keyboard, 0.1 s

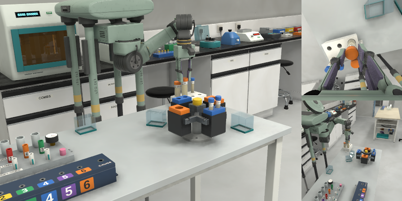R 140 352 1500, 0 100 0, -94 0 -34, 30. Base. Camera 1302, -1 29 96, 100 4 0

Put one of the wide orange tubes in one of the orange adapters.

> a1 r27 s2 x11
